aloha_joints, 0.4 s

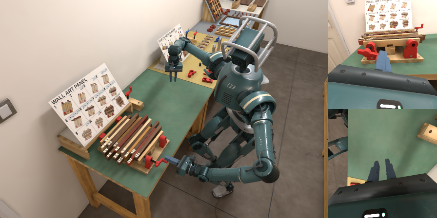R joints 98 69 -74 127 -73 107 -15, 331 -271 223, 0 0 -100, 97 -25 0, 18. L joints 71 65 -113 101 -108 -38 -18, 520 211 77, 73 -69 2, -65 -70 -30, 0. Torso joints 320. Base. Camera 738 846 1059, -22 -70 -68, -96 29 1
[1.242, 1.138, -1.976, 1.763, -1.885, -0.668, -0.315, 0.00, 1.718, 1.208, -1.294, 2.222, -1.268, 1.860, -0.256, 0.17, 0.320, 0.000, 0.000, 0.000]

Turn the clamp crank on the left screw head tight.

[1.226, 1.123, -1.979, 1.742, -1.890, -0.684, -0.313, 0.00, 1.717, 1.208, -1.294, 2.222, -1.268, 1.860, -0.256, 0.17, 0.320, 0.000, 0.000, 0.000]
